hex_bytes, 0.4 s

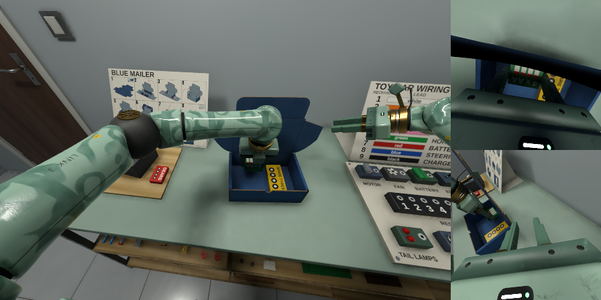R 359 329 430, -73 49 47, 54 1 84, 31. L 99 451 375, 0 98 20, 100 0 -2, 63. Base. Head 8 46. Camera 1319, 0 72 70, 100 0 0

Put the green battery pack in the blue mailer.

800800800800800800B837A97FF9F2800800800774800800800800800
